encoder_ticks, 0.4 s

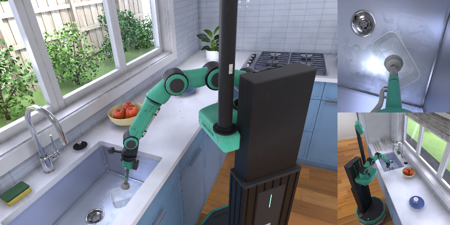R joints -81 70 8 67 -1 20 -159, 153 588 791, 4 25 -97, 87 -48 -9, 40. Torso joints 798. Camera -718 571 1632, 85 -23 -48, -31 -95 -9
1126,2844,2134,2810,2042,2279,236,40,798

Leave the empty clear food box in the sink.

1126,2605,2184,3023,2047,2170,232,40,798
